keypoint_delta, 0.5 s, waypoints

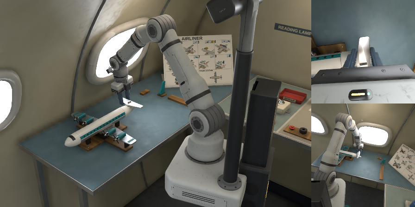R -157 971 1762, 8 99 10, 63 -13 76, 36. Base. Camera 1080, 0 49 87, 100 0 0

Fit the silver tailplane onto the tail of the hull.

R500499500491503491508499511 B500500500
